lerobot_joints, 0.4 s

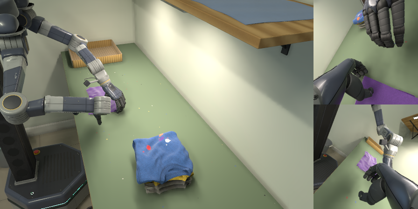R joints 84 62 -91 75 -66 91 79, 373 -340 843, 1 24 -97, 0 97 24, 40, tips 15 19 124, 21 74 125, 4 74 125, -13 75 122, -27 77 109. L joints -15 59 -79 60 40 -54 33, 461 -217 796, -3 3 -100, -67 74 5, 46, tips 15 -17 124, 21 -77 125, 4 -77 125, -12 -78 121, -28 -80 109. Torso joints 568. Base. Camera 336 -1324 1563, 26 79 -56, 95 -30 1
{"right_j1.pos": 84.4, "right_j2.pos": 62.4, "right_j3.pos": -90.8, "right_j4.pos": 74.8, "right_j5.pos": -66.2, "right_j6.pos": 90.8, "right_j7.pos": 78.9, "right_grip.pos": 42, "right_thumb_x.pos": 14.6, "right_thumb_y.pos": 19.2, "right_thumb_z.pos": 124.1, "right_index_x.pos": 21.0, "right_index_y.pos": 74.1, "right_index_z.pos": 125.3, "right_middle_x.pos": 4.1, "right_middle_y.pos": 74.4, "right_middle_z.pos": 125.3, "right_ring_x.pos": -12.7, "right_ring_y.pos": 75.2, "right_ring_z.pos": 121.9, "right_little_x.pos": -27.3, "right_little_y.pos": 76.9, "right_little_z.pos": 108.9, "left_j1.pos": -14.7, "left_j2.pos": 59.3, "left_j3.pos": -78.9, "left_j4.pos": 60.3, "left_j5.pos": 40.1, "left_j6.pos": -53.5, "left_j7.pos": 33.0, "left_grip.pos": 48, "left_thumb_x.pos": 15.0, "left_thumb_y.pos": -16.7, "left_thumb_z.pos": 124.2, "left_index_x.pos": 21.0, "left_index_y.pos": -77.2, "left_index_z.pos": 125.4, "left_middle_x.pos": 4.0, "left_middle_y.pos": -77.5, "left_middle_z.pos": 125.5, "left_ring_x.pos": -12.4, "left_ring_y.pos": -77.8, "left_ring_z.pos": 121.5, "left_little_x.pos": -27.5, "left_little_y.pos": -79.5, "left_little_z.pos": 109.3, "t1.pos": 567.6, "forward.pos": 0.0, "left.pos": 0.0, "turn_left.pos": 0.0}

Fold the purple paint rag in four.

{"right_j1.pos": 84.4, "right_j2.pos": 62.4, "right_j3.pos": -90.8, "right_j4.pos": 74.8, "right_j5.pos": -66.2, "right_j6.pos": 90.8, "right_j7.pos": 78.9, "right_grip.pos": 42, "right_thumb_x.pos": 14.5, "right_thumb_y.pos": 18.9, "right_thumb_z.pos": 124.1, "right_index_x.pos": 21.0, "right_index_y.pos": 74.2, "right_index_z.pos": 125.3, "right_middle_x.pos": 4.0, "right_middle_y.pos": 74.4, "right_middle_z.pos": 125.4, "right_ring_x.pos": -12.7, "right_ring_y.pos": 75.0, "right_ring_z.pos": 121.9, "right_little_x.pos": -27.3, "right_little_y.pos": 76.8, "right_little_z.pos": 108.9, "left_j1.pos": -14.7, "left_j2.pos": 59.3, "left_j3.pos": -78.9, "left_j4.pos": 60.4, "left_j5.pos": 40.1, "left_j6.pos": -53.5, "left_j7.pos": 33.0, "left_grip.pos": 31, "left_thumb_x.pos": 15.1, "left_thumb_y.pos": -24.5, "left_thumb_z.pos": 124.3, "left_index_x.pos": 21.0, "left_index_y.pos": -68.0, "left_index_z.pos": 125.4, "left_middle_x.pos": 4.1, "left_middle_y.pos": -68.3, "left_middle_z.pos": 125.5, "left_ring_x.pos": -12.4, "left_ring_y.pos": -68.7, "left_ring_z.pos": 121.5, "left_little_x.pos": -27.6, "left_little_y.pos": -71.7, "left_little_z.pos": 109.3, "t1.pos": 567.7, "forward.pos": 0.0, "left.pos": -0.1, "turn_left.pos": 0.0}
